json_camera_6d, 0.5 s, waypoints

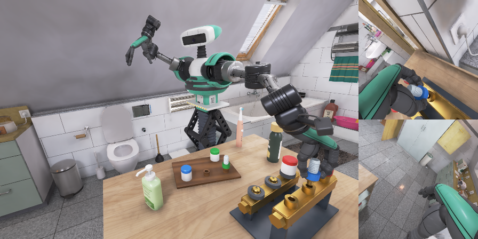R -212 -310 897, 7 94 34, -88 21 -41, 96, tips 15 -12 123, 21 106 124, 4 106 125, -13 107 122, -28 104 102. L 347 137 429, 6 94 33, -100 7 -2, 25, tips 16 -25 124, 23 -65 125, 6 -65 125, -10 -43 56, -22 -42 51. Base. Camera 1393, -7 -94 -34
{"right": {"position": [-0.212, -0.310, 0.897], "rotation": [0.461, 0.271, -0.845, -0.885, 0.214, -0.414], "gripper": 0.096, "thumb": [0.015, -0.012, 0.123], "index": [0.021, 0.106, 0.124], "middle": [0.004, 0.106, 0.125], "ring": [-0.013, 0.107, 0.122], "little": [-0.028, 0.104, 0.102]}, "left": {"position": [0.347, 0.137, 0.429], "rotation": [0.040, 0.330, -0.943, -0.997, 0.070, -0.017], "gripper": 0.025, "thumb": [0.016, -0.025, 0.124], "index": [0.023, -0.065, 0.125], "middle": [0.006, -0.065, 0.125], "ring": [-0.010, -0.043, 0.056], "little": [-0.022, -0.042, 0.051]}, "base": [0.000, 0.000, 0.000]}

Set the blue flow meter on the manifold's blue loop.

{"right": {"position": [-0.212, -0.309, 0.897], "rotation": [0.461, 0.271, -0.845, -0.885, 0.215, -0.413], "gripper": 0.096, "thumb": [0.015, -0.012, 0.123], "index": [0.021, 0.106, 0.124], "middle": [0.004, 0.106, 0.125], "ring": [-0.013, 0.107, 0.122], "little": [-0.028, 0.104, 0.102]}, "left": {"position": [0.349, 0.149, 0.434], "rotation": [0.039, 0.330, -0.943, -0.997, 0.071, -0.016], "gripper": 0.010, "thumb": [0.017, -0.041, 0.120], "index": [0.022, -0.057, 0.123], "middle": [0.006, -0.058, 0.123], "ring": [-0.011, -0.043, 0.055], "little": [-0.021, -0.041, 0.052]}, "base": [0.000, 0.000, 0.000]}
